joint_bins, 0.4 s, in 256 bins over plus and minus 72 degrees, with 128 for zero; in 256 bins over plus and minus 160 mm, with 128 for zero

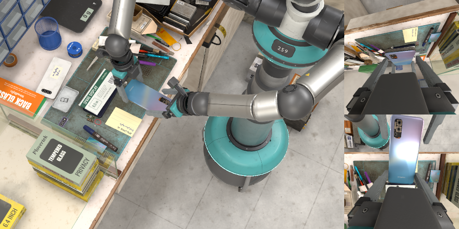R joints -26 110 -8 106 115 -49 -78, 306 -376 166, 2 21 -98, 100 -10 0, 74. L joints 101 -14 -128 84 139 -11 143, 317 -280 184, -7 -67 -74, 99 -11 0, 80. Torso joints 314. Camera 994 47 1728, -39 -16 -91, -46 89 4

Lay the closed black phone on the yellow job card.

128 128 128 128 128 128 128 191 128 132 129 132 127 129 127 255 128
